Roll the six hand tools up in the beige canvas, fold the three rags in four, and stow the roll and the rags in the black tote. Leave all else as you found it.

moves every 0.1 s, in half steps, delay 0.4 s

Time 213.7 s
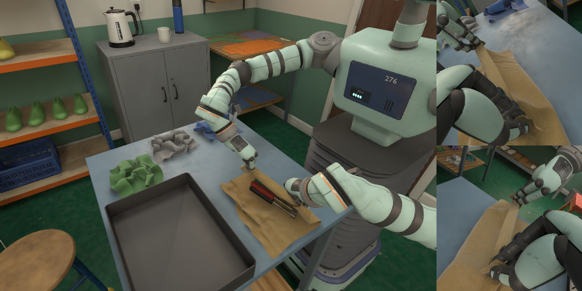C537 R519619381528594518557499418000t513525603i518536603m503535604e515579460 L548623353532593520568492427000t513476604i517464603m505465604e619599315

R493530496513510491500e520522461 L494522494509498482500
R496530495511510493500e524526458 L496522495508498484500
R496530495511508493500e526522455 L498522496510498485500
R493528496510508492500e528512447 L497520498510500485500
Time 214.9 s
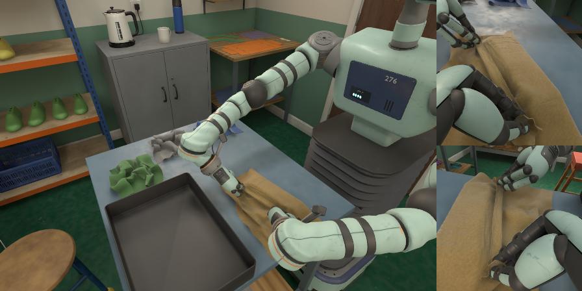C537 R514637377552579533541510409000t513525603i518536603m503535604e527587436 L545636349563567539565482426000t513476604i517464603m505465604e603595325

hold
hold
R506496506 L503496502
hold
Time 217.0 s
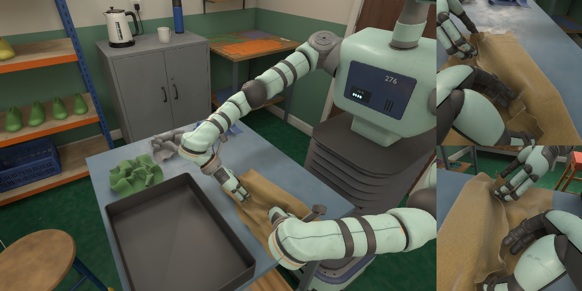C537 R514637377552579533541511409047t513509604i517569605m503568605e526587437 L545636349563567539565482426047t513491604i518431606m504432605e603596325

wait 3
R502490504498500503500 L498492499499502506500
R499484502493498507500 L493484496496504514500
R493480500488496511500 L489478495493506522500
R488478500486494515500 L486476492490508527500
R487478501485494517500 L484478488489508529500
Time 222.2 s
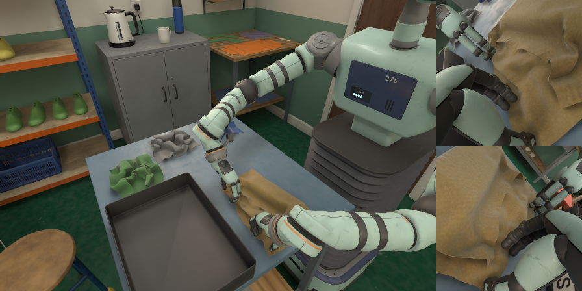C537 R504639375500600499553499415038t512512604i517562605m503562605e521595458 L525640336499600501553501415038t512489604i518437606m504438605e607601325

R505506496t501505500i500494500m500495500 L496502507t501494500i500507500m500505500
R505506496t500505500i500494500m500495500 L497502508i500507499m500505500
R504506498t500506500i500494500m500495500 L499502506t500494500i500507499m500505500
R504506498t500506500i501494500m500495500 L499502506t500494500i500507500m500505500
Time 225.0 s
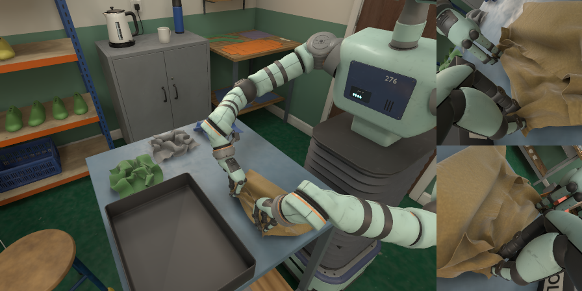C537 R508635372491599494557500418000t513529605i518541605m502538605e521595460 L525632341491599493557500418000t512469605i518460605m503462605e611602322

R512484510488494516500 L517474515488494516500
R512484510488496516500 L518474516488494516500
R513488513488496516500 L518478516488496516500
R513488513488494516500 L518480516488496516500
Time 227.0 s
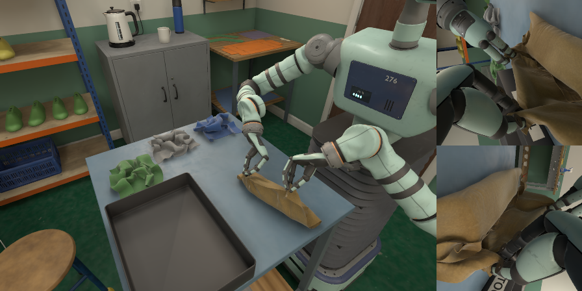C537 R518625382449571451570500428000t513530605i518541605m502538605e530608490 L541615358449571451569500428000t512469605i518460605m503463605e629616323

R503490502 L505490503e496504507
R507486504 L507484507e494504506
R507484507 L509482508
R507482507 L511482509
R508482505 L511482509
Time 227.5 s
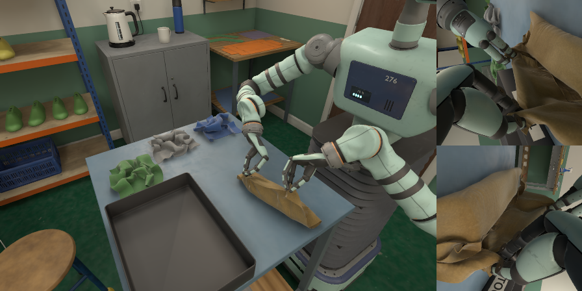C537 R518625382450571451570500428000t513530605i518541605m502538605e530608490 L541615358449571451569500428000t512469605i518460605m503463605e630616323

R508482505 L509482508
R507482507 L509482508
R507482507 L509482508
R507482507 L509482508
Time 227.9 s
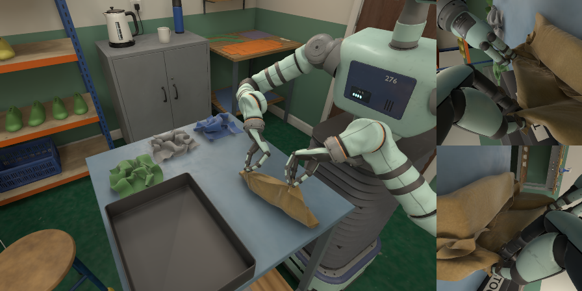C537 R519622384449571451570500428000t513530605i518541605m502538605e529607491 L543611360449571451569500428000t512469605i518460605m503463605e628616324

R507484504 L509484508
R505490503
hold
hold
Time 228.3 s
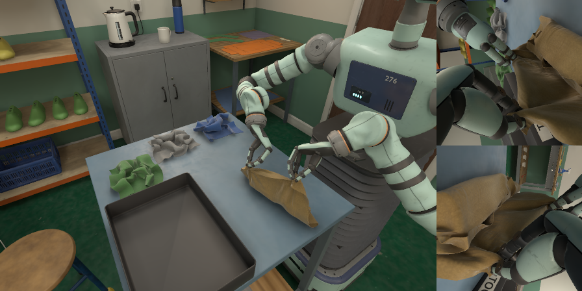C537 R521618385449571451570500428000t513530605i518541605m502538605e528604492 L545608361449571451569500428000t512469605i518460605m503463605e626615324

hold
hold
hold
hold
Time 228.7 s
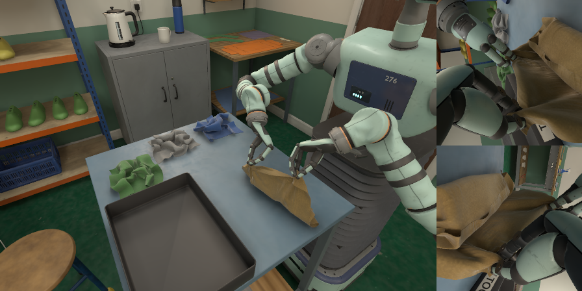C537 R521618385450571451570500428000t513530605i518541605m502538605e527604492 L545607362449571451569500428000t512469605i518460605m503463605e625615324

R501496498
R498496496 L499496497 B498500500
R493498496 L493496493 B495500500
R490496494 L490496494 B492500500
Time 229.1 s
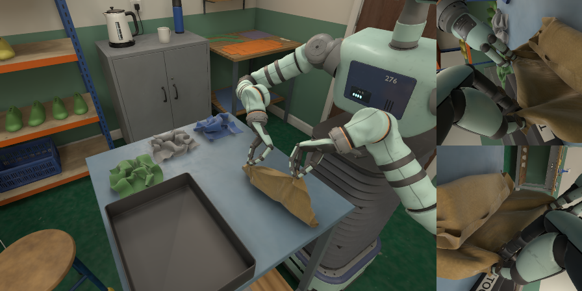C537 R521618385450571451570500428000t513530605i518541605m502538605e527604492 L545607362449571451569500428000t512469605i518460605m503463605e625615324

R489494491 L488496493 B490500500
R484496488 L484496488 B488500500
R481496486 L481496486 B487500499
R479498485 L479496485 B486500499
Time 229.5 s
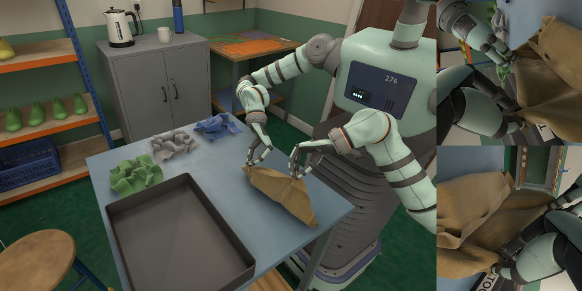C537 R521618385450571451570500428000t513530605i518541605m502538605e528604492 L545607361449571451569500428000t512469605i518460605m503463605e626614324

R476498485 L477496483 B486500500
R476496485 L479496485 B485500500
R481496486 L481496486 B486500500
R482496487 L481496488 B487500500
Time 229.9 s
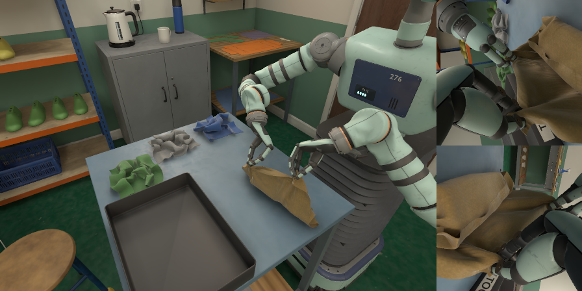C537 R521618385450571451570500428000t513530605i518541605m502538605e531603492 L545607362449571451569500428000t512469605i518460605m503463605e629613326

R483498489 L484498488 B489499500
R486498492e501504484 L486498489 B491499500
R490496494 L490496494 B493500500
R495496497 L495496497 B495501499
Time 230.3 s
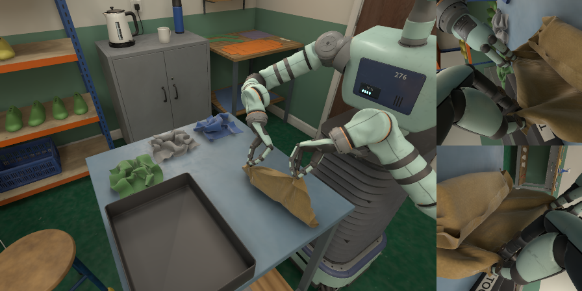C537 R521617385450571451570500428000t513530605i518541605m502538605e535602492 L545607362449571451569500428000t512469605i518460605m503463605e633611329

R499496497 L499496497499498502500
hold
L502498501500500500500
hold
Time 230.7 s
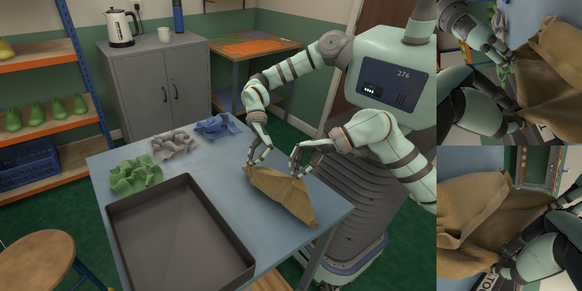C537 R521618385450571451570500428000t513530605i518541605m502538605e538602491 L545607362449571451569500428000t512469605i518460605m503463605e635610331

hold
hold
hold
hold
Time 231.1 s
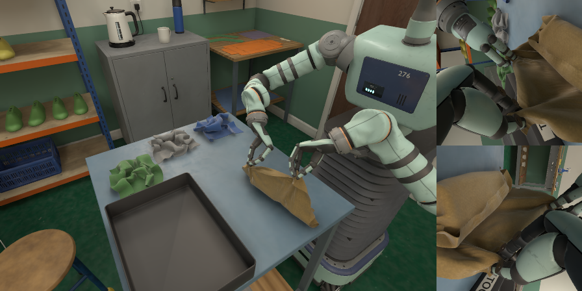C537 R521618385449571451569500428000t513530605i518541605m502538605e539602491 L545607362449571451569500428000t512469605i518460605m503463605e635610331

R508498505498500503500 L508500505498500503500
R514500511494500506500 L516502512494500506500
R519500514493500507500 L523502516493500507500
R523502516492500509500 L526504519493500507500
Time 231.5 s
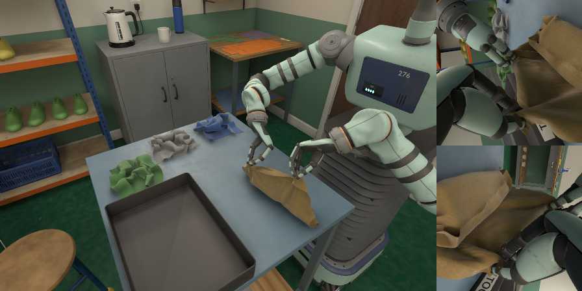C537 R521618385449571451569500428000t513530605i518541605m502538605e539602491 L545607362449571451569500428000t512469605i518460605m503463605e635610331

R522504518492500509500 L526506519492500509500
R520502517492500509500 L523508519492500509500
R519504514492500509500 L522508518493500507500
R518504513493500507500 L523508516491500506500
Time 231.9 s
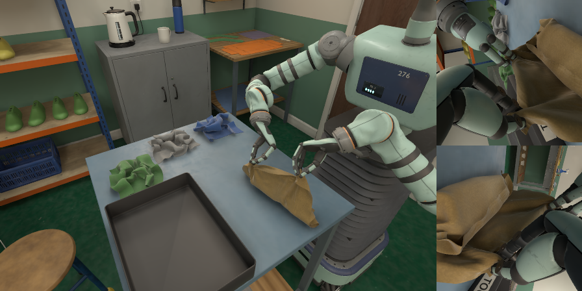C537 R524618387446566448569500428000t513530605i518541605m502538605e541604494 L548608364446566448569500428000t512469605i518460605m503463605e637613332

R518504513493500507500 L523510516491500506500
R517504511493500507500 L521512515493500507500
R515506510493500507500 L521514515495500508500
R514506508493500507500 L521514515493500507500
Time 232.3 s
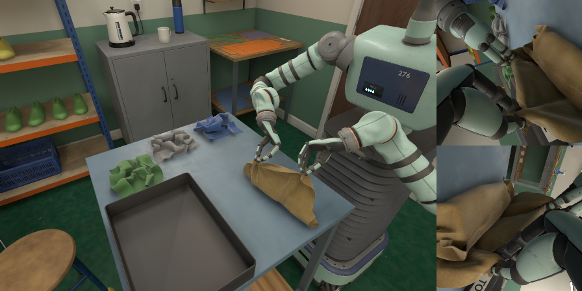C537 R528619391442559444569500428000t513530605i518541605m502538605e545609500 L553610368442560444569500428000t512469605i518460605m503463605e642617334

R513508510494500506500 L519514514494500506500
R511508509494500506500 L519514514494500506500
R510506506494500506500 L519512512494500506500
R508504505497500505500 L515510510497500505500
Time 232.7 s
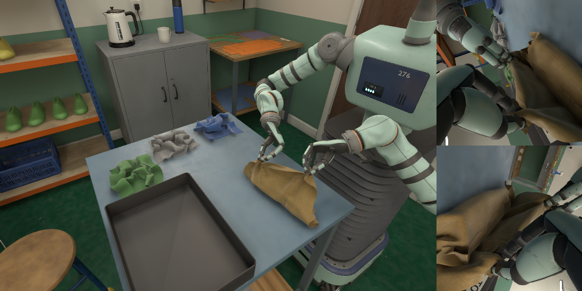C537 R531621393439553441569500428000t513530605i518541605m502538605e549612504 L557613371439553441569500428000t512469605i518460605m503463605e647621336

R507502504498500503500 L508506505
L503500502
hold
hold
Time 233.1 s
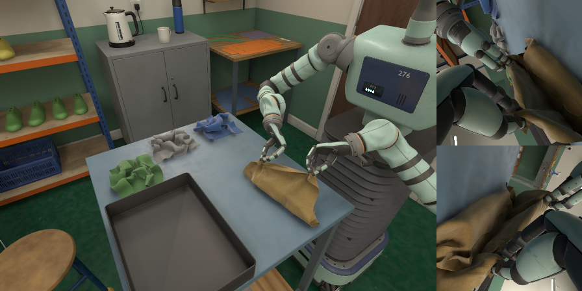C537 R533623394437548439569500428000t513530605i518541605m502538605e553616507 L561616374436548439569500428000t512469605i518460605m503463605e652624338

hold
hold
hold
L501498498
hold
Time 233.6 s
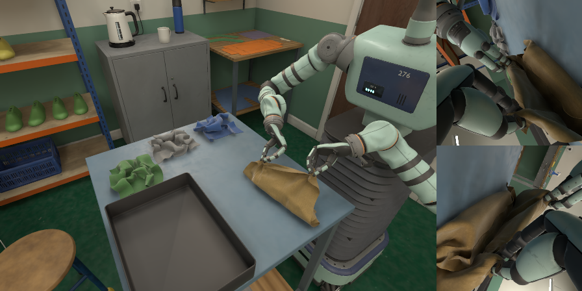C537 R533623395436547439569500428000t513530605i518541605m502538605e555616507 L561617374436547439569500428000t512469605i518460605m503463605e653624339

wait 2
R505500503 L505504503
R508504505 L508514505
R511508505 L512520507
R513508506 L513522506
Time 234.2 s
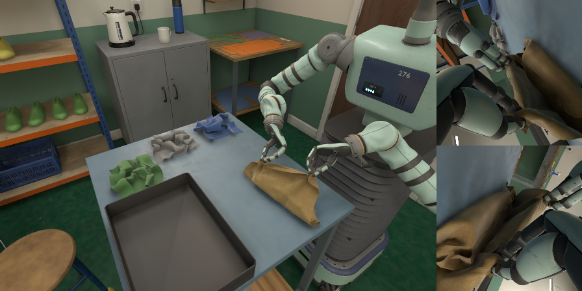C537 R533623395436547439569500428000t513530605i518541605m502538605e555616507 L561617374436547439569500428000t512469605i518460605m503463605e653624339

R513508506 L511522505
R513510506501500498500 L510524506501500498500
R510512506502500497500 L508524503502500497500
R510512506504500498500 L504524500505500496500
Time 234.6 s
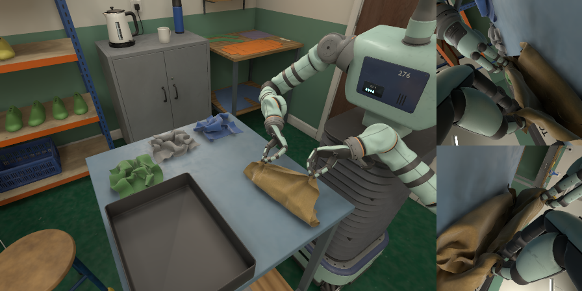C537 R534625395436547439569500428000t513530605i518541605m502538605e556617508 L563620375436547439569500428000t512469605i518460605m503463605e655625339

R508512505505500496500 L503524499506500494500
R507510504505500496500 L501524498507500493500
R507508504505500496500e504504498 L501520498507500493500
R508508503 L501516498506500494500
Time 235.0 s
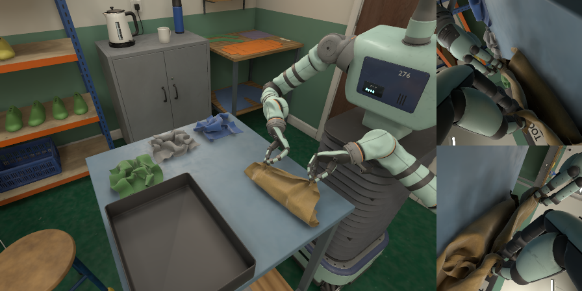C537 R537628397437548439569500428000t513530605i518541605m502538605e558618510 L564627376437549440569500428000t512469605i518460605m503463605e660627340

R504504500501500498500
R502498501501500498500
hold
hold
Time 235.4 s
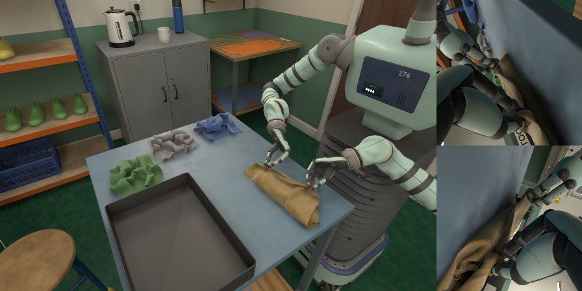C537 R538631398438552441569500428000t513530605i518541605m502538605e559619510 L564632375440555442569500428000t512469605i518460605m503463605e661626340

hold
Rt502521492i498486494m502495498 L502498501t503480492i498512494m501505497
Rt500504499i500504501m500510502 Lt502492496i500500499m500494500
Rt500476502i501532503m498536504 Lt501511500i500481502m499478501
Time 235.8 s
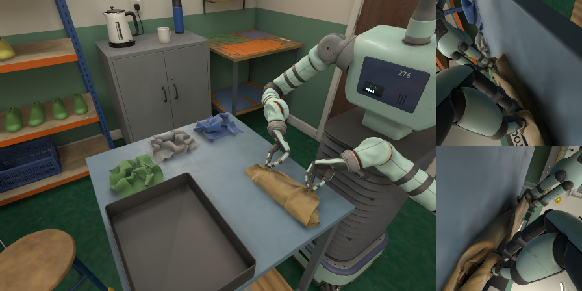C537 R538632398439553441569500428000t513530605i518541605m502538605e559619510 L564633375440556443569500428000t512469605i518460605m503463605e661626340

Rt500460498i500543500m500549500 Lt500522500i501471501m499471501
Rt500462497 Lt500524501i499475500m501476500
Rt500479496i499522496m502520496 Lt500514500i499486499m502486499
Rt500492498
hold
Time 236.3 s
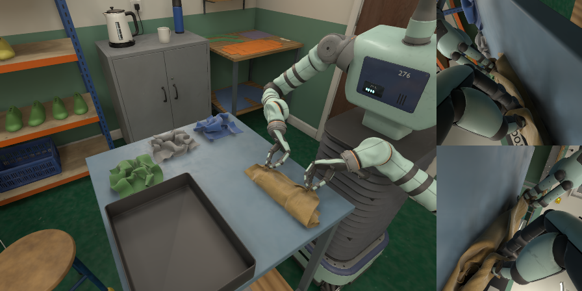C537 R538632398439553441569500428012t513527606i518550607m502551608e559619510 L564633375440556443569500428001t513469604i518456605m502455605e661627340

hold
hold
hold
hold
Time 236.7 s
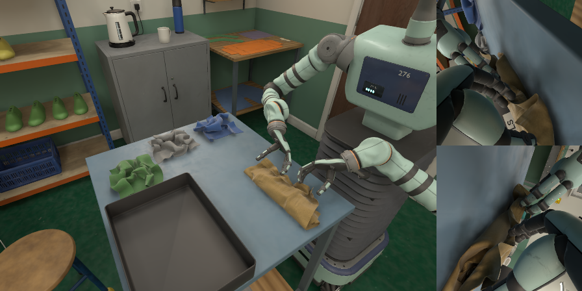C537 R538632398439553441569500428081t513490603i518588605m504589605e559619510 L564633375440556443569500428047t513491604i518431606m504431605e661627340

hold
hold
R503496502 L504496500
R510494506502500497500 L508494503502500497500
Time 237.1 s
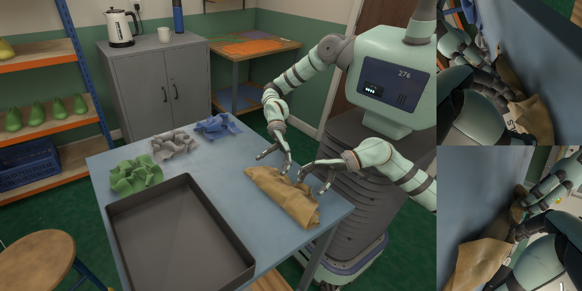C537 R538632398439553441569500428081t513489603i518588605m504590605e559619510 L564633375440556443569500428048t513491604i518431606m504430605e661627340

R516490512506500494500 L516490505507500493500
R523488516510500492500 L522484507512500489500
R526482519512502489500 L523480505515500483500
R520478517512506484500 L519474500516502482500
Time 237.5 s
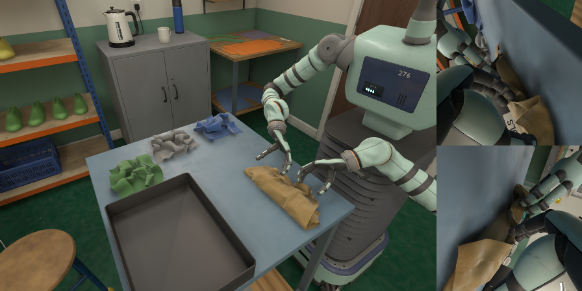C537 R538632398439553441569500428081t513489603i518588605m504590605e559619510 L565633375440556443569500428048t513491604i518431606m504430605e661627340

R513474513514508481500 L516470493519502481500
R509470508518510478500 L514470490521502478500
R506468506519512477500 L511468486521504478500
R504468505519512477500 L511466483519506477500
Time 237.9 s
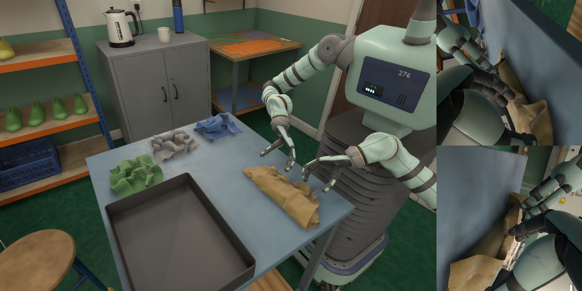C537 R543630401442561445569500427081t513489603i518588605m504590605e557617511 L569631377446566448569500428048t513491604i518431606m504430605e660626339

R501468506518512478500 L510466485519506477500
R501470506516512477500e465468476 L508468486520504479500
R503472507515512479500e472470478 L510470487519504481500
R502476504512510484500 L508476491515502483500
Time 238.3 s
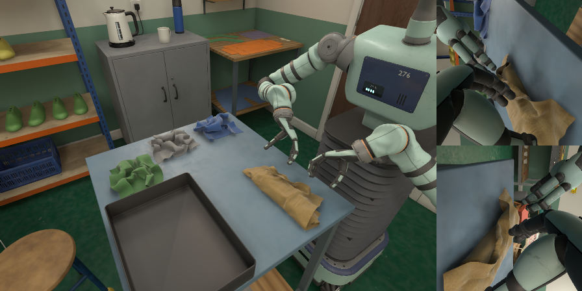C537 R545624404450576458563499422081t513489603i518588605m504590605e550612508 L572625375456580460568500426048t513491604i518431606m504430605e656621334

R503482502509506489500 L506482494509502489500
hold
L503496499501500498500
hold
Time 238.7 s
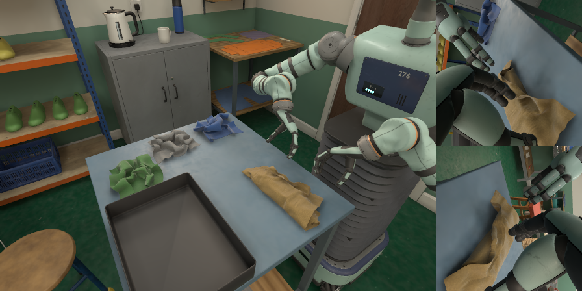C537 R545619406460588473555500417081t513489603i518588605m504590605e543604503 L574619372469591474565500424048t513491604i518431606m504430605e652612326

hold
R498496499499504497500 L501496498501500498500
R496496495500508496500 L503496495504502498500
R495496492503514492500 L506496490505502496500
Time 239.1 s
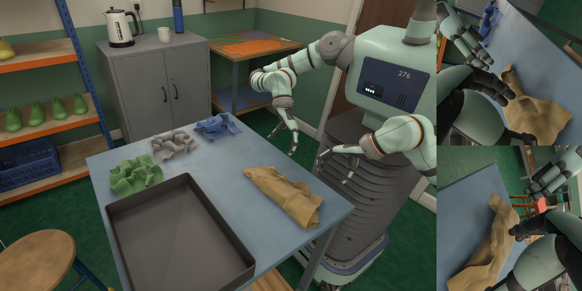C537 R546617406464591478553501415081t513489603i518588605m504590605e540601502 L575617371474594478564500423048t513491604i518431606m504430605e651609324

R493496489505520489500 L510496485508502495500
R491496485504524486500 L510494480509502494500
R489496484505526484500 L509494478510502492500
R489494484505528484500 L509494478510502492500
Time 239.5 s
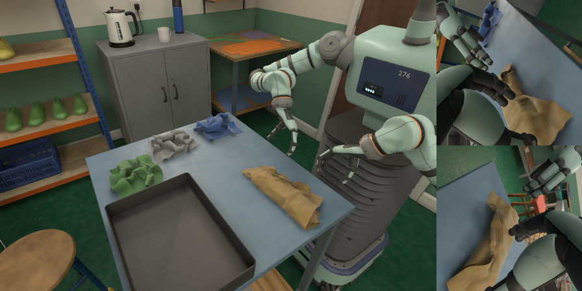C537 R545617406465591479550500414081t513489603i518588605m504590605e540601501 L575617370475595479564500423048t513491604i518431606m504430605e651609323

R488494485505528484500 L509494478511502490500
R488494485505528484500 L511494479512502491500
R488494485505528484500 L511492479511502493500
R489496484505528484500 L509494478510502492500
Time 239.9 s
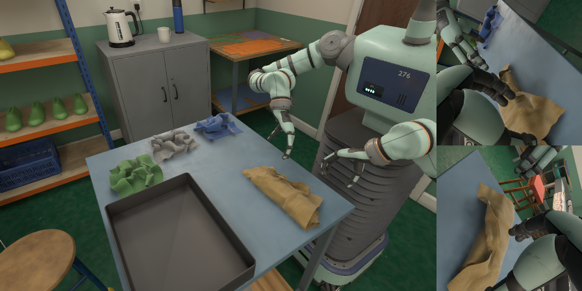C537 R543617403472595488534498406081t513489603i518588605m504590605e538599497 L577616366479597486563502422048t513491604i518431606m504430605e655606321

R489496484505528484500e495498474 L509494478510504492500
R486494484505528484500e497498475 L509494478510504492500
R486496484504530486500 L509494478510502492500
R490498482503530488500 L510494480509502494500
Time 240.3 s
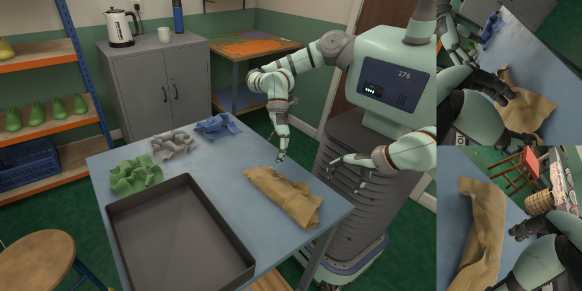C537 R540616399483599497513500401081t513489603i518588605m504590605e536597492 L579616361485599495562505422048t513491604i518431606m504430605e658604318

R492502479505530489500 L510496480508502495500
R491506476505530492500 L509496478507502497500
R494510472505532496500 L509496475503502499500e507502500
R495510471504532498500 L509496475502502501500
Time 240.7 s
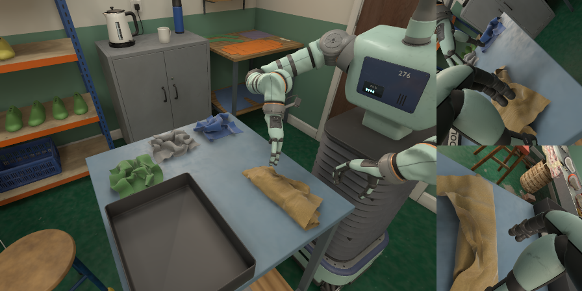C537 R537616395495600504491503401081t513489603i518588605m504590605e535595486 L581615356492600503560508421048t513491604i518431606m504430605e661601317

R496512469505532496500 L509496478502502501500
R495512471507532497500 L509498478
R495512471506532499500 L509498478499502502500
R495512471504532498500 L509498478502502501500
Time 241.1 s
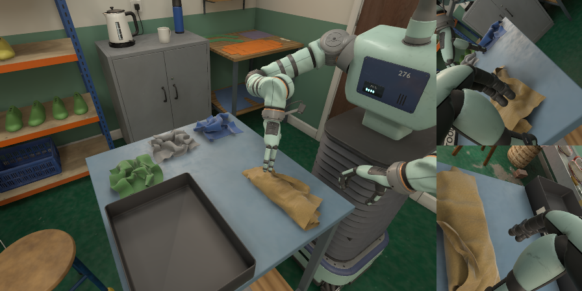C537 R535618390504600508468509406081t513489603i518588605m504590605e534594479 L583615351494599508559510420048t513491604i518431606m504430605e663600316

R496512472504532498500 L508498476502502501500
R496512472504532498500 L507496478502502501500
R495512471504532498500 L508496479502502501500
R494510475504528498500 L507498481
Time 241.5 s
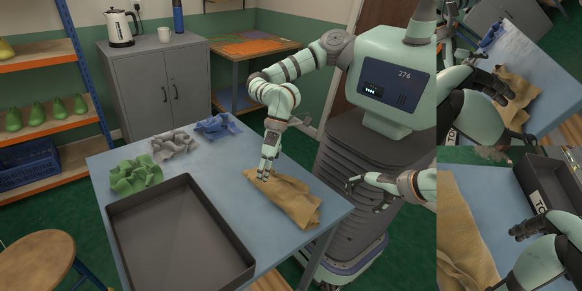C537 R534622383509599511446514417081t513489603i518588605m504590605e535593469 L584615346493599509558511419048t513491604i518431606m504430605e666599315

R497508482504522498500 L505498484500502500500
R498504487503518499500 L505496489
R498502492500512500500 L503496495
R499500497500504500500 L503496499
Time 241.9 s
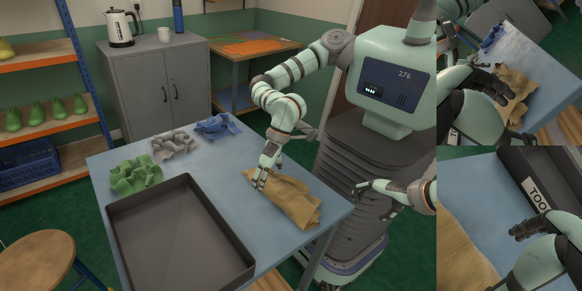C537 R533625375515598512426519436081t513489603i518588605m504590605e537591458 L586615340492599511556514419048t513491604i518431606m504430605e669598315

hold
R501496503500500500500
hold
hold
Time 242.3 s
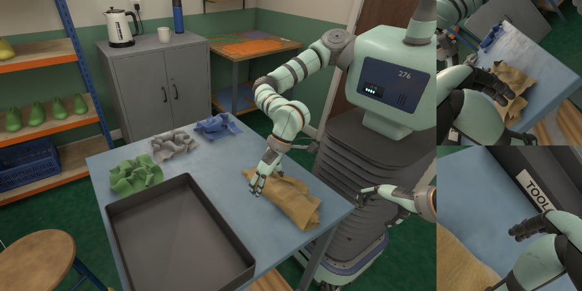C537 R532627372517598512419521445081t513489603i518588605m504590605e539591454 L587615337493599512556514418048t513491604i518431606m504430605e669598314

hold
L500496504
R501496506 L499496506
hold
hold
